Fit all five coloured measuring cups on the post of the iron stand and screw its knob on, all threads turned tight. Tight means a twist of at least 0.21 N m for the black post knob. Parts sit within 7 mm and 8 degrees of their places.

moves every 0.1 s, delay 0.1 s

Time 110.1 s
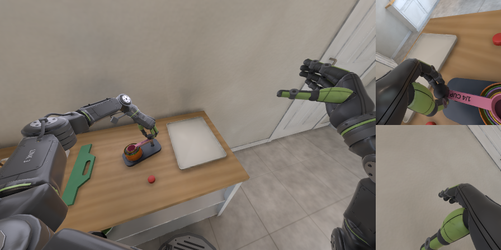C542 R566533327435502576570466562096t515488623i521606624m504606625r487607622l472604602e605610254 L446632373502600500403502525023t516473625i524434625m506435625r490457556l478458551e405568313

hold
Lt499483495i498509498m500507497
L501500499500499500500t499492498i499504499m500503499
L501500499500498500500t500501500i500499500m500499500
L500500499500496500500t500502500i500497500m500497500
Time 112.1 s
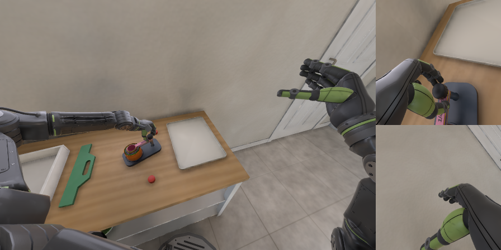C542 R566533327435502576570466562096t515488623i521606624m504606625r487607622l472604602e605610254 L446632373500600501483501401038t515480625i524427625m507427625r490460566l479461560e390553300

L500498500500456501500e517502518
L501498500500449501500
L501498500501447501500e535502530
L501499499500446501500
L501499499500446501500e542506528
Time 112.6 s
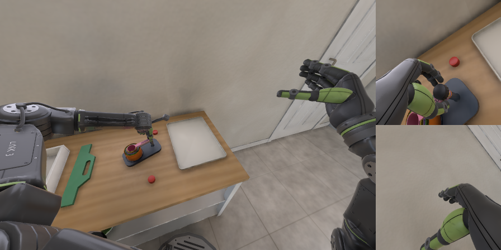C542 R566533327435502576570466562096t515488623i521606624m504606625r487607622l472604602e605610254 L446632373499600501562501422038t515480625i524427625m507427625r490460566l479461560e404555313

L500499498499446501500
L500499499499445501500e542508521
L501499499499445500500
L501498499500446500500
L500499499500447501500
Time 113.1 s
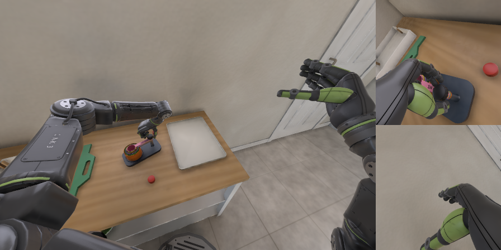C542 R566533327435502576571466562096t515488623i521606624m504606625r487607622l472604602e604610254 L446632373499600500599501511038t515480625i524427625m507427625r490460566l479461560e424560323

L500499499500447501500
L500499499500461500500
L500499499500482500500
hold
hold
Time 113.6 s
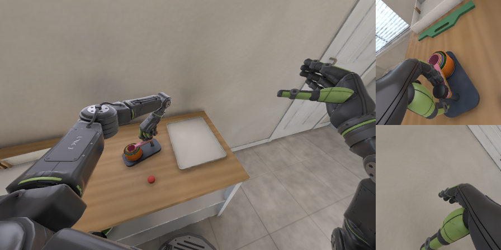C542 R566533327435502576570466562096t515488623i521606624m504606625r487607622l472604602e605610254 L447632373499600499578502562038t515480625i524427625m507427625r490460566l479461560e434566325

hold
L499499499
Lt500494500i500505500m500504500
hold
Lt500494500i500505500m500504500
Lt500495500i500505500m500504500
Lt500500499m500504500
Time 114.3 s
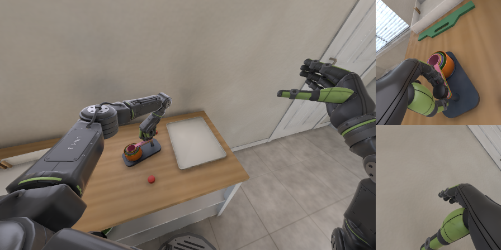C542 R566533327435502576570466562096t515488623i521606624m504606625r487607622l472604602e605610254 L447632373499600499578501562028t515474625i524432625m507431625r490460566l479461560e434566325

Lt500498499i499500500m500499500
Lt501490498i499503499m500502499r500500499l500500499
Lt501482496i499506498m499505498r500500497l500500497
L500499499500502500500t502479494i499509497m499509497
L499499498500509500500i499509497r500500497e497495500
L499499498500519500500t501481494i499510497m500509497r500500497l501499497
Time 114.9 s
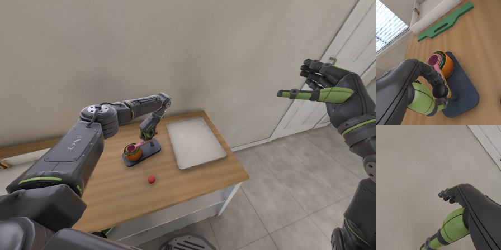C542 R566533327434502576570466562096t515488623i521606624m504606625r487607622l472604602e604610254 L447632373499600499582502558023t516472624i524434625m506433625r490460563l479461557e433565324

L498499498500534500500
L498499498500547499500r500500497
L498499498500552499500t500480494r500500497l500500498e468485491
L498499498500553500500
L498499498500553500500r500499497l500500498e464487485
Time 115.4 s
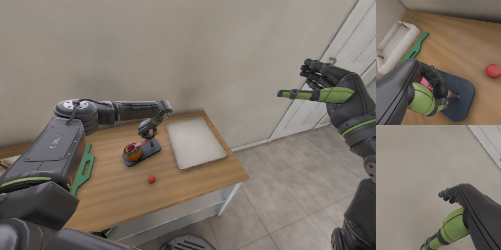C542 R566532327434502576570466562096t515488623i521606624m504606625r487607622l472604602e604610254 L447632373499600500598501480023t516472624i524435625m506434624r491460559l479460554e418558321

L497499498500553500500
L497499499500553499500e462489478
L497499499500553499500t500480494i499508498m500507498r499499499l500499499
L497499499500553499500
L497499499501552499500e466498471
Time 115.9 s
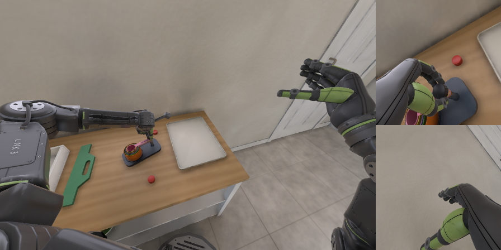C542 R566533327434502576570466562096t515488623i521606624m504606625r487607622l472604602e604610254 L447632373499600500538500407023t516472624i524434625m506434625r490459557l478459552e398554309

L498499499501551499500t499481494i498508498r500498499l500499499
L498499499500548500500t499482495e482493481
L498499500500539500500t499483495
L498499500501530499500t499484495
L498499500500525499500m500507497
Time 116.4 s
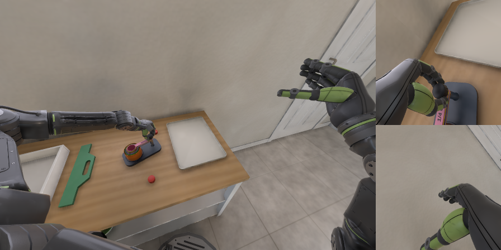C542 R566532327435502576570466562096t515488623i521606624m504606625r487607622l472604602e605610254 L447632373500600501461501408023t516472624i524434625m506433625r490457556l478458551e390551300

L499499501500524499500
L499499501500524500500e500508501
L499498501501525500500
Re500500500 L499498501501525499500t500482495m499508498e499521500
L500498501500525499500
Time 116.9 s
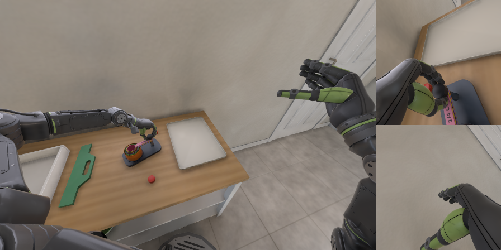C542 R566533327434502576570466562096t515488623i521606624m504606625r487607622l472604602e605610254 L446632373500600501425501434023t515472624i524434625m506433624r490457556l478458551e389556300

L500498501500529499500e507525506
L500498502500538499500e515529513
L500498502500546499500
L501498501501550499500t499483495m500507497
L501497501501547498500
